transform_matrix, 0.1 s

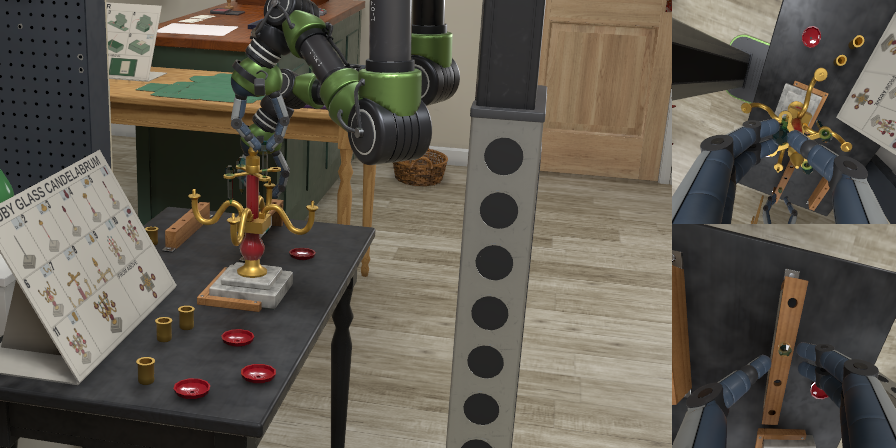R 409 -332 848, -9 -2 -100, -96 -25 9, 27, tips 0 -22 145, 12 22 147, -12 22 147. L 313 33 1053, -10 -2 -99, 96 25 -10, 8, tips 0 12 146, 12 -13 146, -12 -13 147. Base. Camera -165 1730 1491, 19 -93 -32, -98 -21 3
right matrix: 0.255 -0.963 -0.086 0.409 -0.967 -0.254 -0.022 -0.332 -0.001 0.088 -0.996 0.848; gripper: 0.027; thumb: 0.000 -0.022 0.145; index: 0.012 0.022 0.147; middle: -0.012 0.022 0.147
left matrix: -0.252 0.963 -0.099 0.313 0.968 0.252 -0.022 0.033 0.004 -0.101 -0.995 1.053; gripper: 0.008; thumb: 0.000 0.012 0.146; index: 0.012 -0.013 0.146; middle: -0.012 -0.013 0.147
base: 0.000 0.000 0.000

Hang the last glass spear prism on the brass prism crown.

right matrix: 0.255 -0.963 -0.085 0.409 -0.967 -0.254 -0.021 -0.332 -0.002 0.088 -0.996 0.848; index: 0.012 0.022 0.146
left matrix: -0.252 0.963 -0.098 0.312 0.968 0.251 -0.022 0.033 0.004 -0.100 -0.995 1.032; gripper: 0.000; thumb: 0.000 0.007 0.143; index: 0.012 -0.009 0.145; middle: -0.012 -0.009 0.145
